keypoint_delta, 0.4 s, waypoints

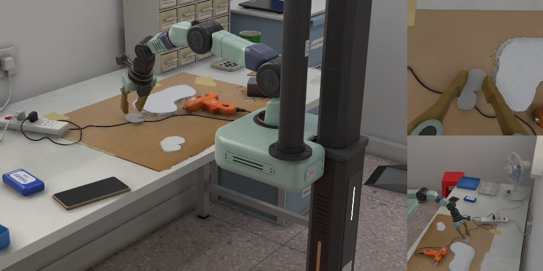R -204 657 1815, -26 87 43, 86 0 51, 28. Camera 693, 0 38 92, 100 0 0

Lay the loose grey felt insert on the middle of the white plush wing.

R499516502500500500500500500
